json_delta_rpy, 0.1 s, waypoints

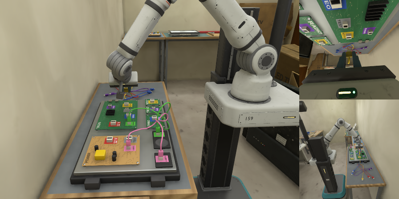R -16 -512 123, -71 2 -70, -1 -100 -2, 19. Base. Camera 873 -448 468, -91 4 -41, 5 100 -1

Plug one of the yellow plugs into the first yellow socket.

{"arm": {"position": {"x": 4.0, "y": -0.2, "z": -12.0}, "rotation": {"roll": -0.1, "pitch": -0.1, "yaw": 0.2}, "grip": 0.00}, "base": {"forward": 0.1, "left": 0.0, "turn_left": 0.0}}
